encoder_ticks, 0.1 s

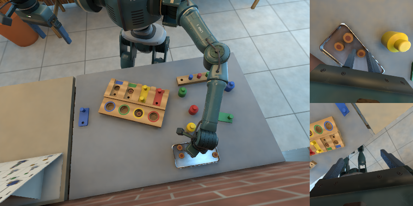R joints 137 49 -106 111 -55 98 -120, 364 -203 315, 0 0 -100, 0 -100 0, 110. L joints 87 44 -106 43 -78 77 -118, 581 452 26, 0 -1 -100, -89 45 -1, 33. Torso joints 390. Base. Camera 694 323 728, -36 -13 -92, -28 96 -3
3603,2609,840,3315,1420,3165,685,110,3043,2543,846,2540,1164,2920,701,33,390,0,0,2048

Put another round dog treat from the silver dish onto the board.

3603,2609,840,3315,1420,3165,685,110,3042,2545,847,2545,1163,2916,700,18,390,0,0,2048
